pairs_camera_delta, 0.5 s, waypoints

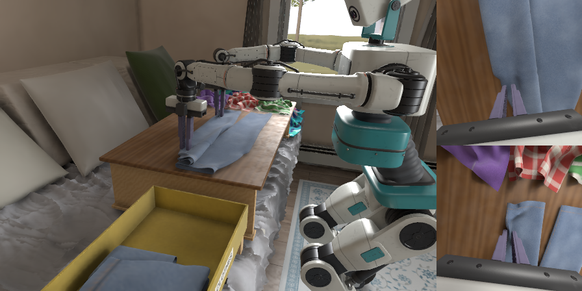R 6 -148 1413, -2 92 39, 95 14 -28, 13. L -113 1 1056, -6 91 40, 94 19 -30, 12. Base. Camera 1184, 2 -92 -39

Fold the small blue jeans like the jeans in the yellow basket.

R: position x=+7 y=+5 z=+0 grip=-10 | L: position x=+7 y=+4 z=+0 rotation rx=+0.1 ry=-0.1 rz=+0.1 grip=-11 | base forward=+0 left=+0 turn_left=+0.0
